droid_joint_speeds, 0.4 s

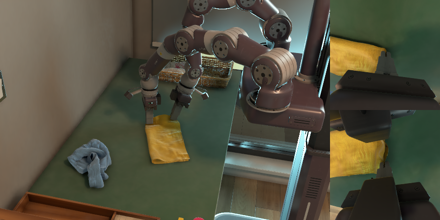R joints -11 48 39 99 -12 -24 0, 411 -102 817, 29 15 -95, 39 -92 -2, 3. L joints -30 80 9 51 -2 41 -125, 506 -64 805, -1 3 -100, 39 -92 -4, 3. Torso joints 798. Base. Camera 127 1312 1744, 19 -83 -53, -97 -23 2

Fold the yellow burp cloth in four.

[-0.17, -0.23, -0.02, 0.18, 0.12, 0.09, 0.03, 1.00, 0.08, -0.44, 0.19, 0.43, 0.07, -0.24, -0.12, 0.99, 0.000, 0.000, 0.000, 0.000]
